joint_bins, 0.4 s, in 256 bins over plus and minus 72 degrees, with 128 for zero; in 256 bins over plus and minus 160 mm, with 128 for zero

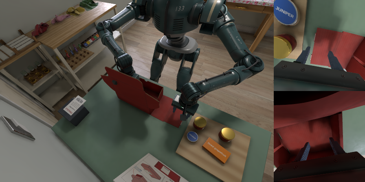R joints 87 17 -92 80 87 -87 63, 502 -41 67, 0 -1 -100, 1 -100 1, 66. L joints 62 48 -64 90 75 -92 36, 500 271 28, -1 -7 -100, 0 -100 7, 60. Torso joints 391. Base. Camera 856 338 704, -43 -42 -80, -55 82 -14

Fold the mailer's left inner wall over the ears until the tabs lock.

121 126 123 123 123 136 126 153 126 127 127 126 127 131 127 140 126 128 128 128
